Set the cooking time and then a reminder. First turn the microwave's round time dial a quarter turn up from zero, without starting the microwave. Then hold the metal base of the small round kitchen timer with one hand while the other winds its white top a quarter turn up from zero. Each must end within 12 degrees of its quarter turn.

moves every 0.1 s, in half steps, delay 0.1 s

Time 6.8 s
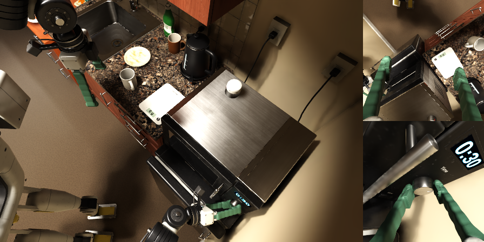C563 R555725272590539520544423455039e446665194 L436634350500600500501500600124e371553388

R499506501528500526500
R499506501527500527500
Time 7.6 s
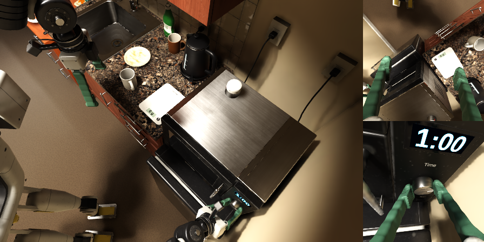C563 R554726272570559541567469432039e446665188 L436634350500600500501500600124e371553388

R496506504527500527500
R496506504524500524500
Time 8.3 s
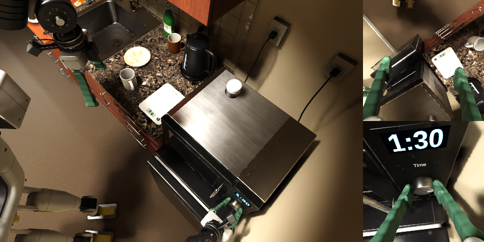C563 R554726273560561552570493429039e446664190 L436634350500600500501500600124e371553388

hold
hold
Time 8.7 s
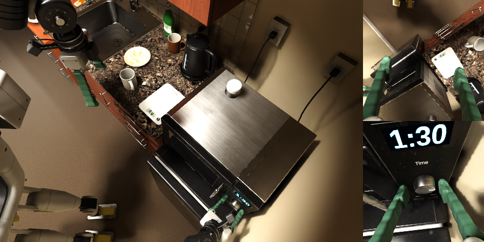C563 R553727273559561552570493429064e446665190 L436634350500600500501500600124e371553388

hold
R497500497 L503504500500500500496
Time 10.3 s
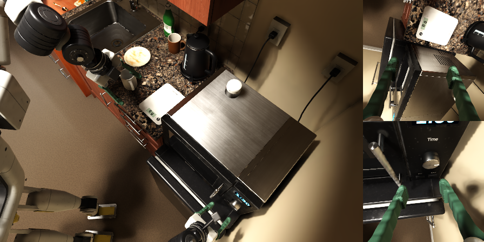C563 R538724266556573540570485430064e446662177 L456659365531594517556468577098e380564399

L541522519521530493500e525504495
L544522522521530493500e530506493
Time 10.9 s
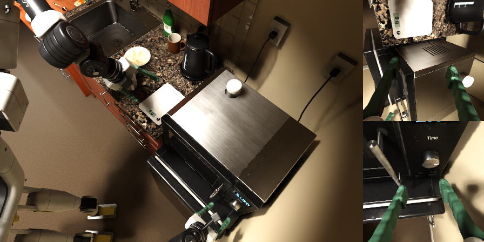C563 R538725265556573540570485430064e446663177 L470666371543586526574449545094e390568398

L554516517525528495500
L555516516525528497500e540522497
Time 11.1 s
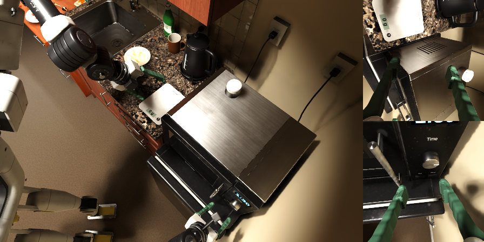C563 R538724266556573540570485430064e446662177 L475668373548583529577444532094e394569398

L556514515525528497500e540532506
L558514516525526497500e537528500
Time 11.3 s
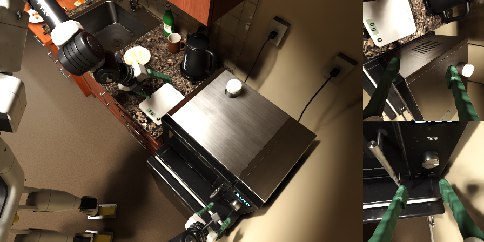C563 R538724265556573540570485430064e446662177 L481670374552580531579441518094e398571397

L559512517525526497500e534526497
L559508515525526497500e535536504
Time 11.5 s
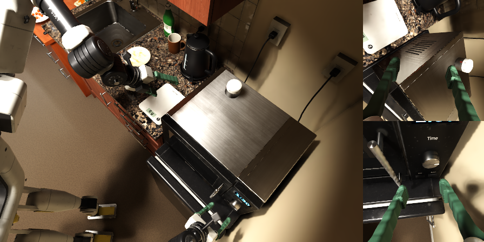C563 R538725266556573540570485430064e446663177 L488671376555576534580440505094e403574397

L559508512527526496500e534532503
L559510512528526497500e533526496
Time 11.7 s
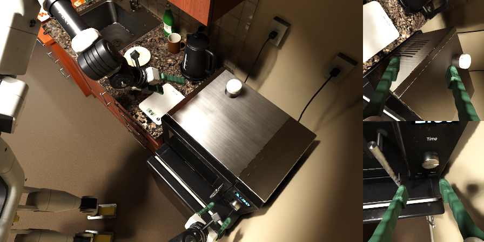C563 R538724265556573540570484430064e446662177 L494672378559573535579440491094e406578397

L562508509527526499500e531534500
L562506509527526499500e528536503
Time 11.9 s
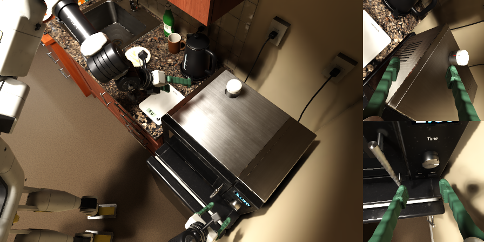C563 R538725266556573540570485430064e446663177 L503673379564568537577442474094e412583397

L561506510528524497500e527534502
L561504507528524497500e525536503
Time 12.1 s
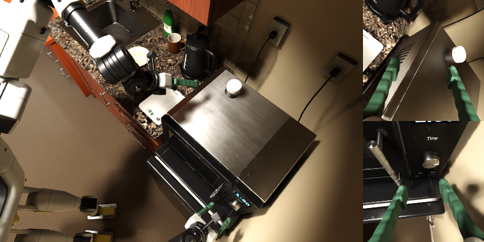C563 R538724265556573540570485430064e446662177 L508674380566565538575444464094e413584397

L559506506528524497500e524534502
L558502505528524497500e520524497
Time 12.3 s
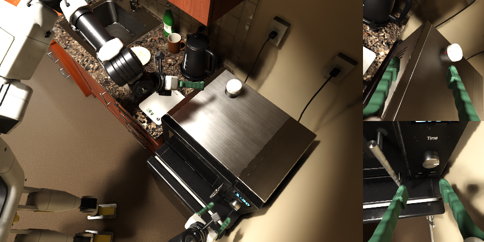C563 R538724265556573540570485430064e446662177 L514674381570560538571448452094e416588397

L555504502530524499500e520526497
L554502500531524497500e517532503
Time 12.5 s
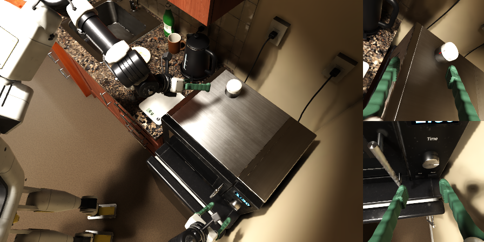C563 R538725266556573540570485430064e446662178 L520675381573556538566454441094e419591397

L551502500530522496500e514538509
L547502499530522496500e511538511
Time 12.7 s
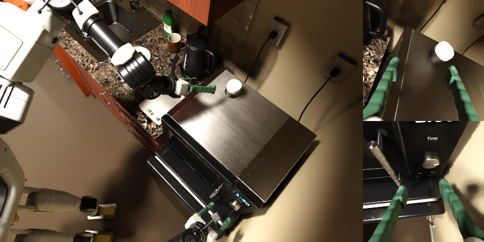C563 R538724265556573540570485430064e446662177 L526675381577551538560461430094e421594396

L541502496531520497500e513528502
L537500495533520496500e511522500
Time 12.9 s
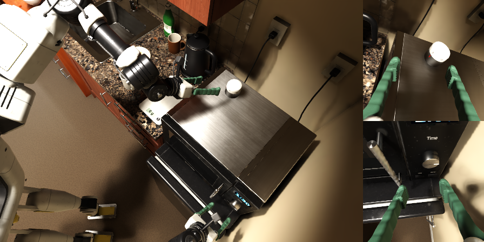C563 R538724266556573540570484430064e446662177 L532675381581545538553471420094e423599397

L530504490531520495500e504524504
L524504490533518493500e508518500
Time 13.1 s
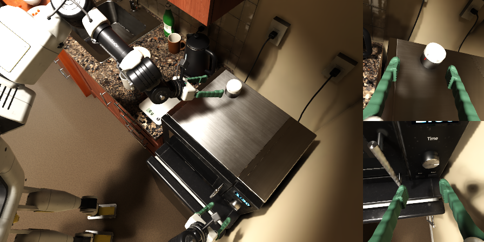C563 R538725265556573540570485430064e446663177 L535676380583541537548478415094e424600397

L518506487534516492500e513516493
L517516483533512493500e520528492
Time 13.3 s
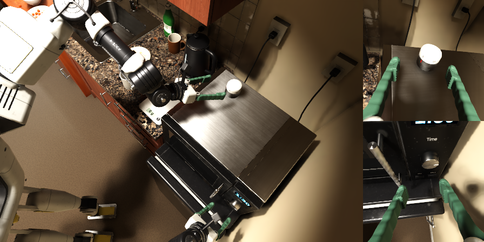C563 R538724265556573540570485430064e446662177 L537676379587534537543488410094e425602397

L526518489523508494500e518530490
L533518496513504496500e518526493
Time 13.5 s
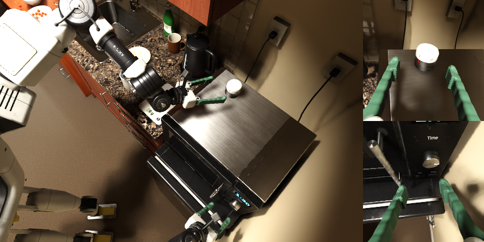C563 R538724266556573540570485430064e446663177 L539678377589528537539497408094e427605396

L523514500e510522496
hold
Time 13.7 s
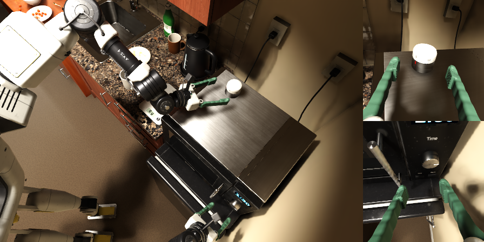C563 R538725265556573540570485430064e446662177 L543680377589526537538500408094e429608395

hold
hold
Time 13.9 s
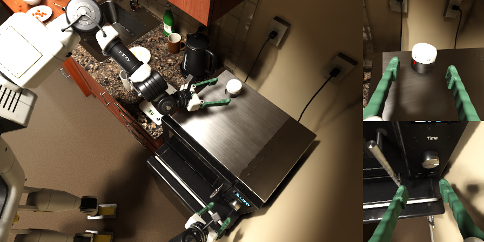C563 R538725266556573540570485430064e446663177 L543680377589526537538500408094e429610395

L527512513
L556524523
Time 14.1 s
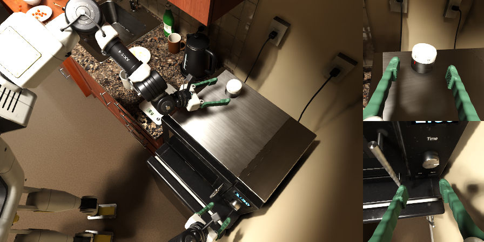C563 R538724265556573540570484430064e446663177 L545680378589526537538500408094e430610394

L566528527e526524475
L559524523e518536487
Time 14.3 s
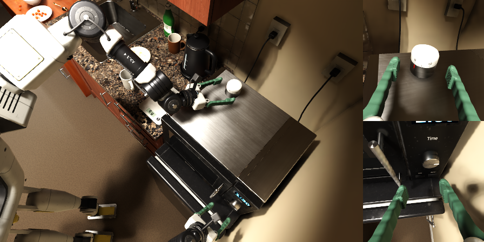C563 R538724265556573540570485430064e446663177 L550683380589526537538500408094e432611392

L542518517e513532493
L525512511e509520494
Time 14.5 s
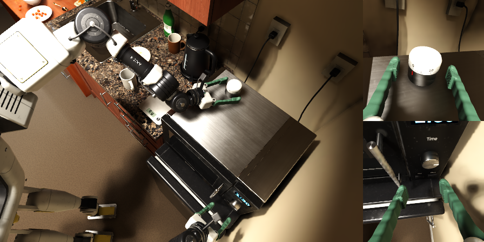C563 R538725266556573540570485430064e446663177 L557686383589526537538500408094e435616390

L513502504500500500500
hold
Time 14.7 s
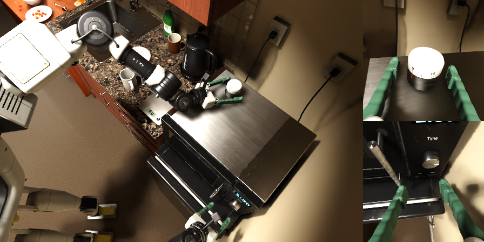C563 R538724266556573540570485430064e446663177 L559686384589526537538500408094e435617389

hold
L501500501500500500460
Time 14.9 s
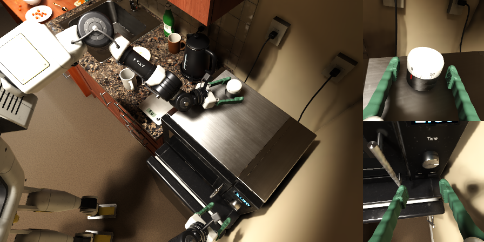C563 R538724265556573540570485430064e446663177 L559686384589526537538500408094e435617389

L500498503500500500460
L500500500500500500460
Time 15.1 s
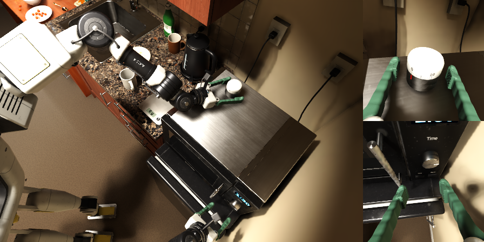C563 R538724265556573540570485430064e446663177 L559686384589526537538500408094e435617389

hold
L500500500500500500460
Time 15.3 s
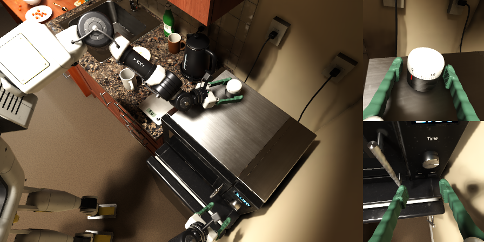C563 R538724266556573540570485430064e446663177 L559686384589526537538500408076e435617389

L500500500500500500460
L500500500500500500490
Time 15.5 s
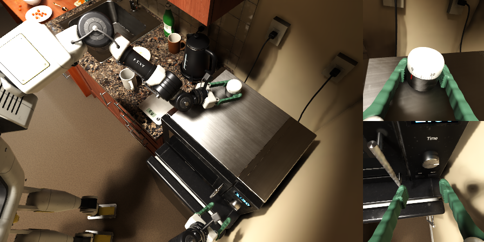C563 R538725265556573540570485430064e446663177 L559686384589526537538500408059e435617389

L500500500500500500490
R499498501 L500496500500500500490
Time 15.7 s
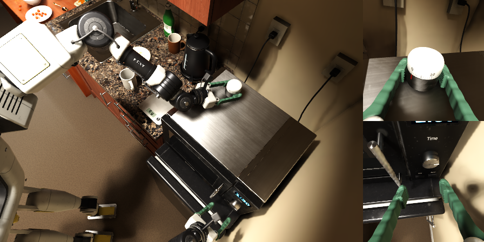C563 R538724266556573540570485430064e446663177 L559686384589526537538500408059e435617389

R491486511500498503500 L499478499
R480470522501498504500 L494456494500502500500
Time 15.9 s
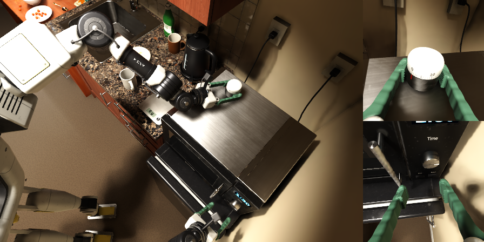C563 R538724266556573540570485430064e446663177 L559686384589526537538500408059e435617389

R466454537506498509500 L475454469507510501500
R453448546511496514500 L454468442516518504500
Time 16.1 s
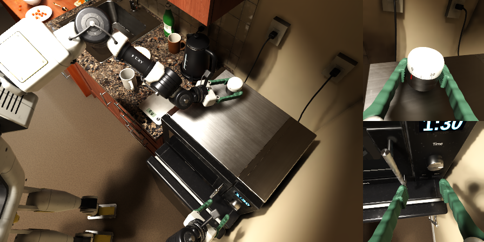C563 R535720269554573541571487431064e446661178 L558681383590526536537501407059e434615390

R452444551517494520500 L447480429521522504500e477472520
R453446549517492523500 L450488432523524506500e474486525
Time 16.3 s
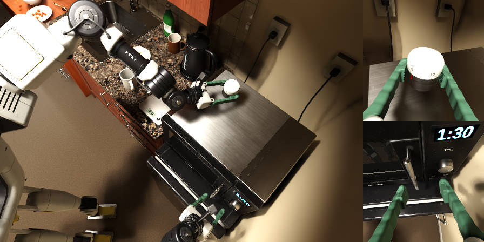C563 R530714274549574546573494432064e447659179 L552678376592525530529508405059e432610391

R453446549515492524500 L451496433524526504500e476490527
R454440548517492523503 L450496432524526504500e482482515
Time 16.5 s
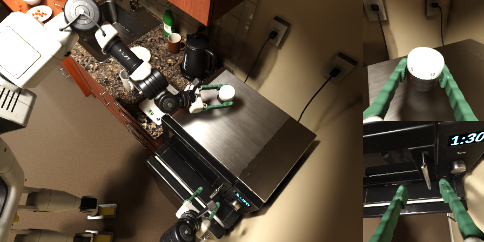C563 R525708279541575552575505434064e448657181 L547677368594525524521517404059e429608394

R452440542515494521500 L444502429527524504500e486494514
R456428538513494518509 L445494425525524503500e486496514
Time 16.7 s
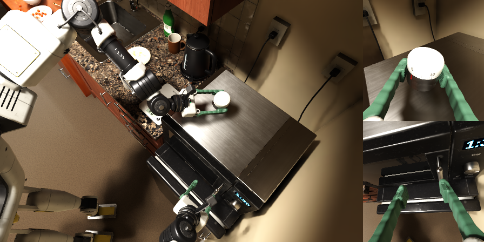C563 R520703284534575557575515436066e449655183 L541677361595525518511526404059e427607396

R457428536511494517500 L444498423525524503500e489500514
R462430535510494516506 L445502427527524502500e494494500
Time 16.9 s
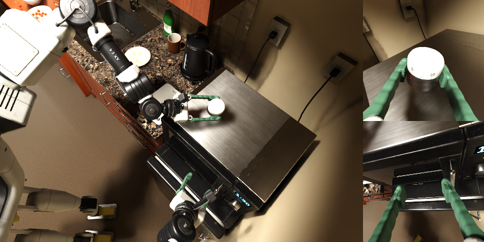C563 R515694288528574561575523438073e449652185 L535676353596524512503535406059e426606398

R466424531507494513500 L447502429527524502500e497496500
R469422528506494511506 L447500429527524502500e500496500
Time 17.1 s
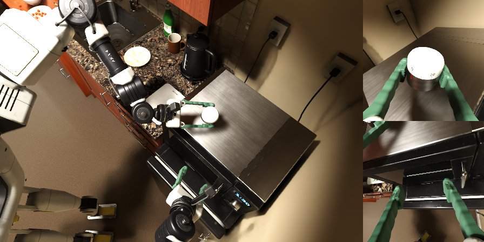C563 R512687292523573564575529441079e450649187 L529677345597524506495545411059e425606398

R470422527504494510500e504442521 L445500430527522502500e500502500
R474416528504494507503e503426517 L448496430528522500500e506498494
